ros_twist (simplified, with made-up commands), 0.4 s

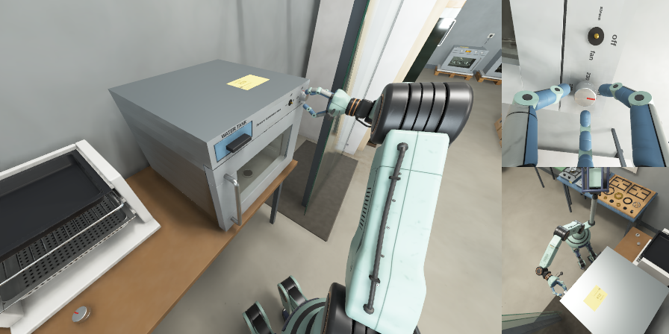R 515 -396 391, 94 35 -3, 15 -31 94, 50, tips 0 -34 146, 28 16 145, -28 16 146. Base. Head -32 44. Camera 51 167 672, 61 -38 -70, -53 -85 0

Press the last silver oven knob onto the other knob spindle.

twist: {linear: {x: -0.090, y: -0.031, z: 0.001}, angular: {x: 0.00, y: 0.00, z: 0.00}}
gripper: {position: 0.068}
thumb: {thumb_x: 0.000, thumb_y: 0.006, thumb_z: 0.000}
index: {index_x: -0.006, index_y: -0.002, index_z: 0.001}
middle: {middle_x: 0.004, middle_y: 0.000, middle_z: 0.000}
cmd_vel: {linear: {x: 0.000, y: 0.000}, angular: {z: 0.000}}
head: {pan: 0.00, tilt: 0.00}
